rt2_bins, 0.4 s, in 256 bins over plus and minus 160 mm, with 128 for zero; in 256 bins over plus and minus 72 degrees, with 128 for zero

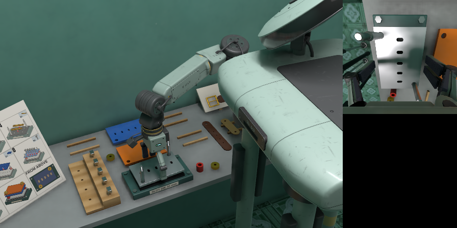R 420 304 836, 0 0 -100, 99 13 0, 113. Base. Camera -632 519 1774, 80 -21 -57, -29 -96 -5

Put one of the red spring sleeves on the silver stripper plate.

0 128 128 179 128 128 128 15 128 128 128
